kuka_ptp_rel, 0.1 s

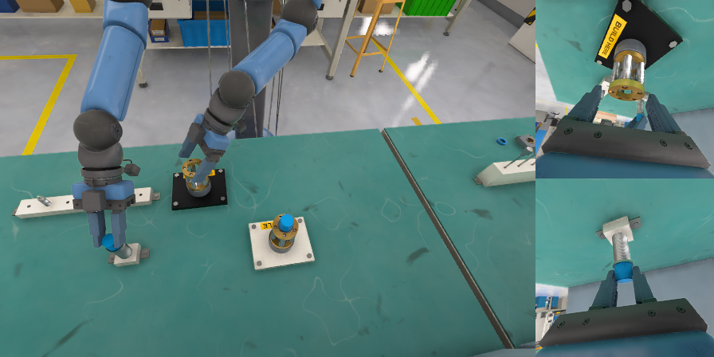R joints -2 38 34 5 -29 -8, 772 -185 107, 68 7 -73, -10 100 0, 29. L joints -23 14 77 21 -60 -36, 568 -64 117, 36 -48 -80, 80 60 0, 78. Torso joints 805. Camera 939 123 629, -57 1 -82, -8 99 7

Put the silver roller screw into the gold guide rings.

R: PTP_REL {A1 -0.01, A2 -0.13, A3 0.41, A4 -0.06, A5 -0.28, A6 0.06}
R: GRIP(24.1)
L: PTP_REL {A1 0.07, A2 -0.12, A3 0.28, A4 0.01, A5 -0.17, A6 -0.01}
